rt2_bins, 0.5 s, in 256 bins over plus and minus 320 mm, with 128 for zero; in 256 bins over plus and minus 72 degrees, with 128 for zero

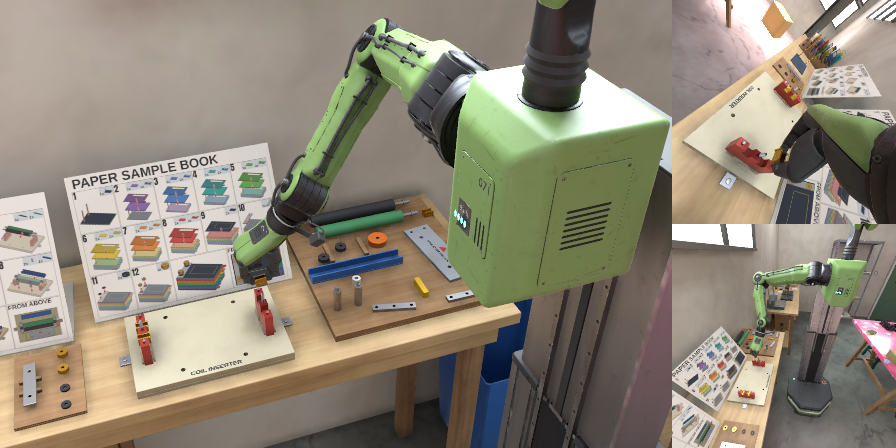R 288 -492 124, -8 -26 -96, 100 -3 -8, 7, tips 16 31 124, 16 61 126, 7 45 65, -10 43 57. Base. Camera 507 618 1052, -26 -77 -58, -94 33 -1

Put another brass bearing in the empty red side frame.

0 128 126 116 139 117 128 255 128 128 128 128 128 128 128 128 128 128 128 128 128 128 128
